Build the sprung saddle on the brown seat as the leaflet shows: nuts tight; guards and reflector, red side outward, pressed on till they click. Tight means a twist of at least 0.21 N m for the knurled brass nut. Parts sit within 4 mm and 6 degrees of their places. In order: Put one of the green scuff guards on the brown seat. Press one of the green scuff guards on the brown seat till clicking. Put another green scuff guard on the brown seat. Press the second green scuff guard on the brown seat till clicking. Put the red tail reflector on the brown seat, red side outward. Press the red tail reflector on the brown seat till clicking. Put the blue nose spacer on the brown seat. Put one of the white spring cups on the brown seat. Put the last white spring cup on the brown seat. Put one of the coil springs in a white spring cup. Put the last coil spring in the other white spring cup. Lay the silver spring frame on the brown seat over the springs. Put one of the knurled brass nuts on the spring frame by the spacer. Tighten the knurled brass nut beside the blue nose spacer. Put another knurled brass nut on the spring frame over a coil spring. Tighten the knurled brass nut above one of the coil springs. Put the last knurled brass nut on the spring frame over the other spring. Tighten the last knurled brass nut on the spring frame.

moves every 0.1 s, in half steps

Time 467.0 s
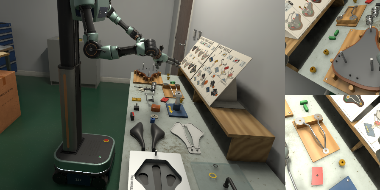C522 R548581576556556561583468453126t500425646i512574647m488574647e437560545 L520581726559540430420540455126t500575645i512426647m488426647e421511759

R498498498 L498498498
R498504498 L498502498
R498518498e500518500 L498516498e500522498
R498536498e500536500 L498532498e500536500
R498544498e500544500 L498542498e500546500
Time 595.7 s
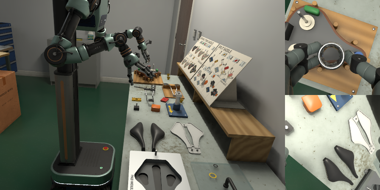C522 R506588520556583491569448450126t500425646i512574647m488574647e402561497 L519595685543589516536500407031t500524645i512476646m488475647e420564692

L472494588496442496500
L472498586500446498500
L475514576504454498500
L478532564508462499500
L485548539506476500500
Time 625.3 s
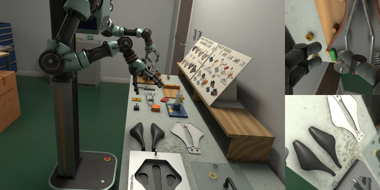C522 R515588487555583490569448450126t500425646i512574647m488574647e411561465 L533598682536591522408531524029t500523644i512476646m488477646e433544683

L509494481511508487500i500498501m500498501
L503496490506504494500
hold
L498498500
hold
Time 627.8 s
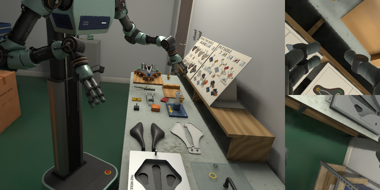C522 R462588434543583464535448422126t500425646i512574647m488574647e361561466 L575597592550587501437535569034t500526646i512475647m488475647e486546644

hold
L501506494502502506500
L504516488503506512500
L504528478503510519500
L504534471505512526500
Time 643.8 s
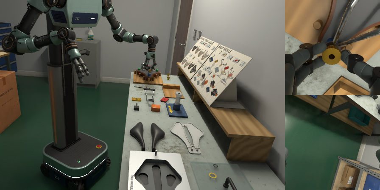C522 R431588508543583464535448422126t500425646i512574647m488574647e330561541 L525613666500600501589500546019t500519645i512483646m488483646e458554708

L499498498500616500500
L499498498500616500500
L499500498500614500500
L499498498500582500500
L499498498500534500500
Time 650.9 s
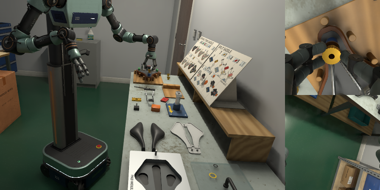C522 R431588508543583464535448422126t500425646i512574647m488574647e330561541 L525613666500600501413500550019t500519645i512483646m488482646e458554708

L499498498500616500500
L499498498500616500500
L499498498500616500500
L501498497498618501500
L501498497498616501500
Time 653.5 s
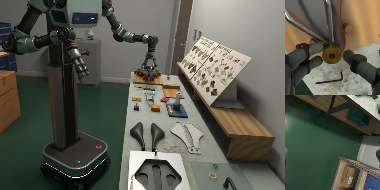C522 R431588508543583464535448422126t500425646i512574647m488574647e330561541 L525613666500600500591500459029t500524645i512479646m488478646e458554708

L498494501m500499500
L498490501500498500500t500501500i500498500m500499500
L497490499500466500500
L497494499500420500500
L498498501500392500500
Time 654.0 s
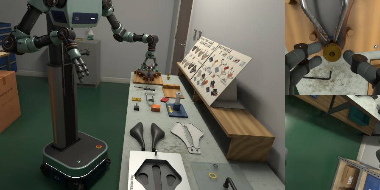C522 R431588508543583464535448422126t500425646i512574647m488574647e330561541 L525612666500600500600500496031t500525645i512477646m488477646e458554709

L498498501500384500500
L498498501500384500500
L498498501500386500500
L498498501500384500500
L497498499502382499500
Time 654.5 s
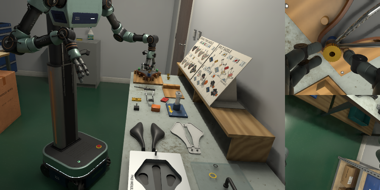C522 R431588508543583464535448422126t500425646i512574647m488574647e330561541 L525612666500600500552500585031t500525645i512476646m488477646e458554709

L497498499502384499500
L497498499499382498500
L498498501499384498500
L498498501500382500500
L498498501500384500500
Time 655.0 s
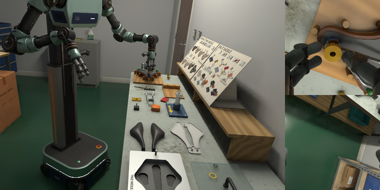C522 R431588508543583464535448422126t500425646i512574647m488574647e330561541 L525612666500600501450500587031t500525645i512476646m488477646e458554709

L497498499499384498500
L497498499499382498500
L497498499500382500500
L498498501500384500500
L498498501500386500500
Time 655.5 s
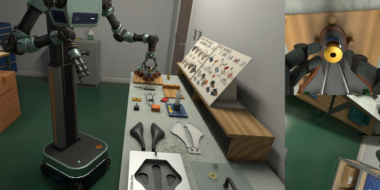C522 R431588508543583464535448422126t500425646i512574647m488574647e330561541 L525612666500600500400500498031t500525645i512476646m488477646e458554709

L498498501499384498500
L497498499499384498500
L496498501500386500500
L497498499500384500500
L498498501500384500500
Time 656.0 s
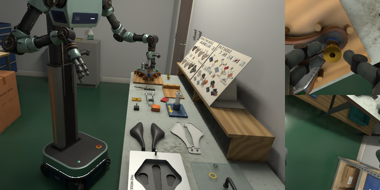C522 R431588508543583464535448422126t500425646i512574647m488574647e330561541 L525612666500600500453500412031t500525645i512476646m488477646e458554709

L498498501500384500500
L498498501500382500500
L497498499500382500500
L497498499502384499500
L497498499502404499500
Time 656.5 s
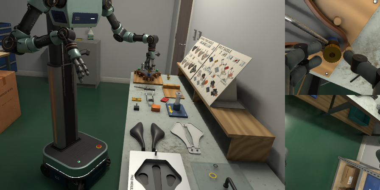C522 R431588508543583464535448422126t500425646i512574647m488574647e330561541 L525612666500600501553501415031t500525645i512476646m488477646e458554709

L498496501499450498500
L498496501499484498500
L498498501
hold
L497500499t500495500i500504500m500505500
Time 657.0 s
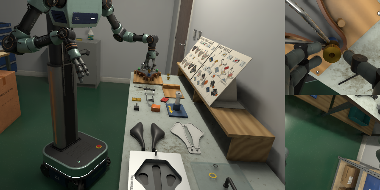C522 R431588508543583464535448422126t500425646i512574647m488574647e330561541 L525612666500600500565500424031t500524645i512477646m488477646e458554709

L497504499
L497506499t500495500
Lt500501500i500504500m500505500
Lt500501500m500500501
L498500501i500504501
L500500500500522500500t500496499i500501500m500502499
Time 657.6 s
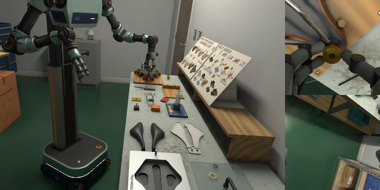C522 R431588508543583464535448422126t500425646i512574647m488574647e330561541 L525613666500600500565500424024t500522646i512482647m488481647e458554708

L499500498500566500500t500491497i500504498m500507497
L497498499500602500500
L498498501500616500500t500492498i500506498m500507498
L498498501500616500500t500491497i500507498m500508498
L498498501500616500500t500489496i500508497m500509497
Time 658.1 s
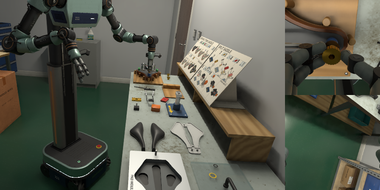C522 R431588508543583464535448422126t500425646i512574647m488574647e330561541 L525613666500600500486500401020t500519645i512483646m488483646e458555708

L498498501500618500500
L500498500500618500500t500487496i500508497m500510497
L500498500500616500500m500509497
L498496501500618500500
L498498501500618500500
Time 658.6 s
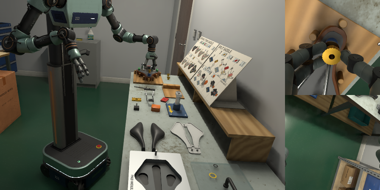C522 R431588508543583464535448422126t500425646i512574647m488574647e330561541 L525613666500600500407500464019t500519645i512483646m488483646e458555708

L500498500500618500500
L500498500500618500500
L500498500500616500500
L499498498500616500500
L499498498500616500500
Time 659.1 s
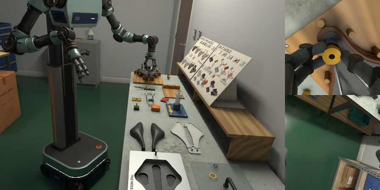C522 R431588508543583464535448422126t500425646i512574647m488574647e330561541 L525613666500600500424499565019t500519645i512483646m488483646e458555708

L499498498500618500500
L499498498500618500500
L502500499500614500500
L502498499500618500500
L501500497498618501500
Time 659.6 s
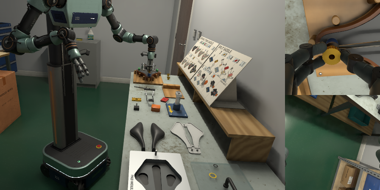C522 R431588508543583464535448422126t500425646i512574647m488574647e330561541 L525613666500600501521499598019t500519645i512484645m488483646e458555708

L499498498498616501500
L499498498500618500500
L498500497500616500500
L498498497500618500500
L498498497500616500500
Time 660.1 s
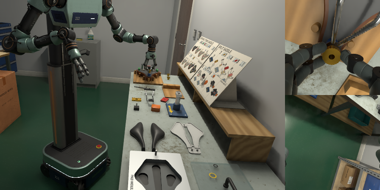C522 R431588508543583464535448422126t500425646i512574647m488574647e330561541 L525613666500600501596500529019t500519645i512484645m488483646e458555708

L496498498500616500500
L497498499498608501500
L497498499500566500500
L497498499500522500500
hold
